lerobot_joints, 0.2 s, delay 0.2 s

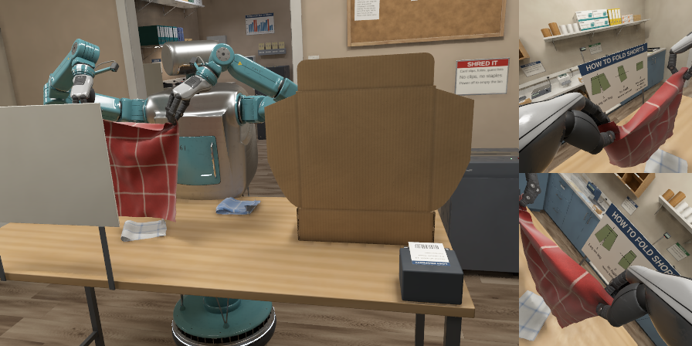R joints 119 41 -69 103 87 -98 50, 497 -164 368, -7 0 -100, 98 20 -7, 0, tips 16 43 122, 21 57 124, 4 55 124. L joints 106 49 -58 112 88 -78 64, 490 115 367, -4 -47 -88, -98 19 -6, 0, tips 16 -43 122, 21 -57 124, 4 -57 124. Torso joints 257. Base. Camera 1625 685 536, -93 -27 -27, -26 96 -7
{"right_j1.pos": 119.3, "right_j2.pos": 40.9, "right_j3.pos": -68.9, "right_j4.pos": 102.6, "right_j5.pos": 86.7, "right_j6.pos": -98.2, "right_j7.pos": 50.5, "right_grip.pos": 0, "right_thumb_x.pos": 15.7, "right_thumb_y.pos": 43.1, "right_thumb_z.pos": 121.7, "right_index_x.pos": 21.2, "right_index_y.pos": 56.7, "right_index_z.pos": 123.8, "right_middle_x.pos": 4.5, "right_middle_y.pos": 55.4, "right_middle_z.pos": 124.2, "left_j1.pos": 106.0, "left_j2.pos": 48.6, "left_j3.pos": -58.5, "left_j4.pos": 112.3, "left_j5.pos": 88.3, "left_j6.pos": -78.0, "left_j7.pos": 64.1, "left_grip.pos": 0, "left_thumb_x.pos": 15.6, "left_thumb_y.pos": -42.7, "left_thumb_z.pos": 121.8, "left_index_x.pos": 21.2, "left_index_y.pos": -56.6, "left_index_z.pos": 124.1, "left_middle_x.pos": 4.3, "left_middle_y.pos": -57.3, "left_middle_z.pos": 124.2, "t1.pos": 256.9, "forward.pos": 0.0, "left.pos": 0.0, "turn_left.pos": 0.0}

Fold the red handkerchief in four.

{"right_j1.pos": 119.3, "right_j2.pos": 39.8, "right_j3.pos": -69.6, "right_j4.pos": 100.1, "right_j5.pos": 88.3, "right_j6.pos": -100.5, "right_j7.pos": 51.3, "right_grip.pos": 0, "right_thumb_x.pos": 15.8, "right_thumb_y.pos": 44.7, "right_thumb_z.pos": 121.0, "right_index_x.pos": 21.1, "right_index_y.pos": 55.3, "right_index_z.pos": 123.1, "right_middle_x.pos": 4.4, "right_middle_y.pos": 55.4, "right_middle_z.pos": 123.7, "left_j1.pos": 108.1, "left_j2.pos": 45.8, "left_j3.pos": -60.0, "left_j4.pos": 107.9, "left_j5.pos": 90.8, "left_j6.pos": -83.6, "left_j7.pos": 65.2, "left_grip.pos": 0, "left_thumb_x.pos": 16.1, "left_thumb_y.pos": -45.3, "left_thumb_z.pos": 120.8, "left_index_x.pos": 21.0, "left_index_y.pos": -53.8, "left_index_z.pos": 123.1, "left_middle_x.pos": 4.3, "left_middle_y.pos": -57.7, "left_middle_z.pos": 124.1, "t1.pos": 256.9, "forward.pos": -0.1, "left.pos": 0.0, "turn_left.pos": 0.0}
